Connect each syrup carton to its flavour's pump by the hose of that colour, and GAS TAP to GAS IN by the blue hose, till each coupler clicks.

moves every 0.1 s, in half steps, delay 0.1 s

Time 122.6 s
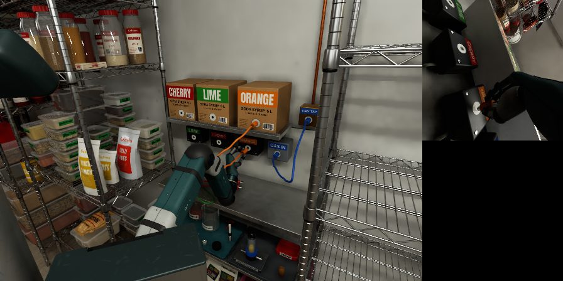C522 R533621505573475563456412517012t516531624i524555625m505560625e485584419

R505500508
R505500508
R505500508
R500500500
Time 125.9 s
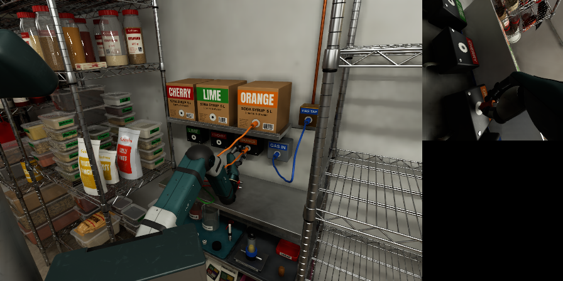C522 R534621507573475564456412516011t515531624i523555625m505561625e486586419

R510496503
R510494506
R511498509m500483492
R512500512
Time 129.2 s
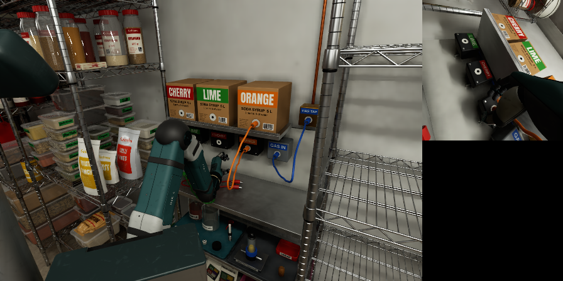C522 R511633493559541569486421559038t515521624i524573625m506574625e470557398

R465536465470496527500
R462534466475496530500
R458530468481498533500
R455528471483498536500
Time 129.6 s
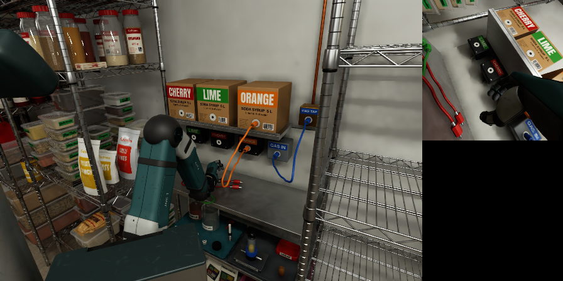C522 R504641485547564561499432573038t515521624i524573625m506574625e465551389

R455528471485500537500
R455528471485502537500
R454528472485502537500
R454526475483504536500
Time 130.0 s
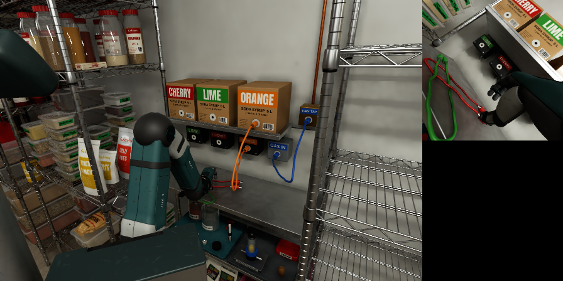C522 R492648478526582552518443580038t515521624i524573625m506574625e461547381

R456524481486506536500
R464518506496506535500
R471512537505508535500
R476508556511510537500
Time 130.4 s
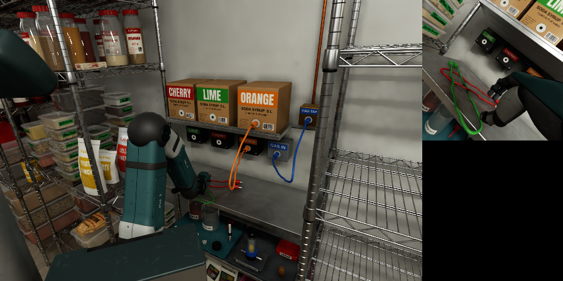C522 R485652477509588547533453582038t515521624i524573625m506574625e459547379

R477506558514510536500
R478506557514510536500
R478506557514510536500
R478506557512510535500
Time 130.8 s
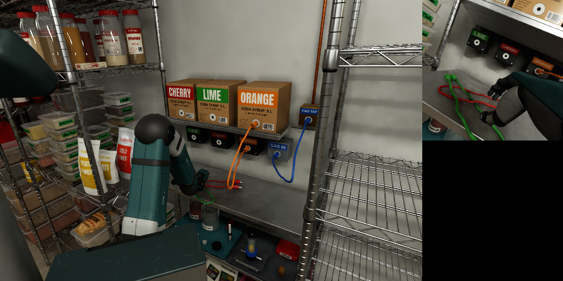C522 R480653490490583554551457575038t515521624i524573625m506574625e460550388

R478506557511510537500
R478506557511510537500
R479504555511510537500
R479504555511510537500
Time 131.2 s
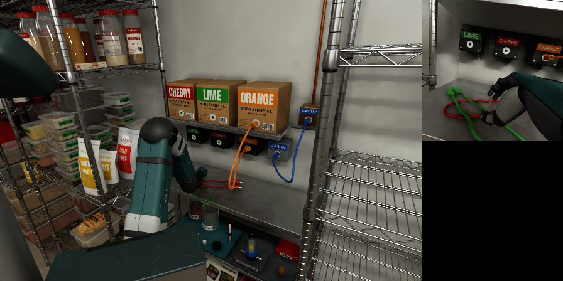C522 R474654503473573563568468566038t515521624i524573625m506574625e461556399

R480508553510510534500
R489516549507508527500
R501522542504506516500
R506516525502504508500
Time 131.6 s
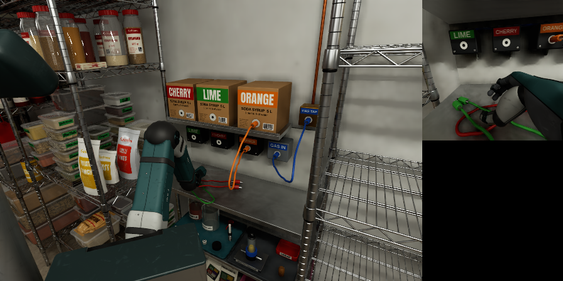C522 R471656513463564568576479561038t515521624i524573625m506574625e461560405

R504508509
hold
hold
R483502520500496500500t500505500i500496500m500495500
